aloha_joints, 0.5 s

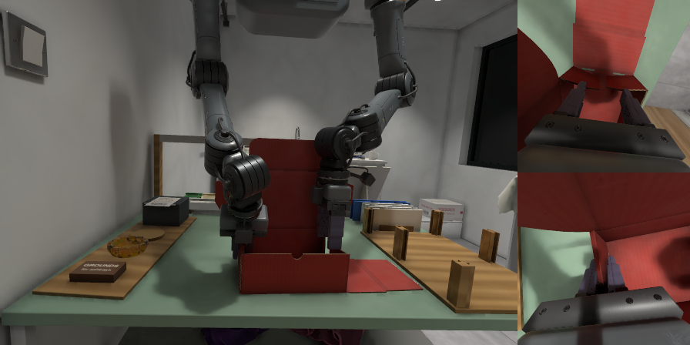R joints 2 -3 -12 54 -24 -83 36, 249 -120 846, -46 -1 -89, -1 100 0, 17. L joints -2 15 -46 82 -24 -68 -21, 268 72 889, 1 0 -100, 100 0 1, 63. Torso joints 743. Base. Camera 833 -132 1100, -99 7 -12, 7 100 4
[-0.029, 0.262, -0.806, 1.430, -0.410, -1.187, -0.359, 0.67, 0.031, -0.056, -0.212, 0.950, -0.426, -1.455, 0.627, 0.19, 0.743, 0.000, 0.000, 0.000]

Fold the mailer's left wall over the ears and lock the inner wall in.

[-0.024, 0.256, -0.805, 1.399, -0.409, -1.167, -0.365, 0.68, 0.041, -0.050, -0.231, 0.916, -0.410, -1.436, 0.630, 0.12, 0.742, 0.000, 0.000, 0.000]
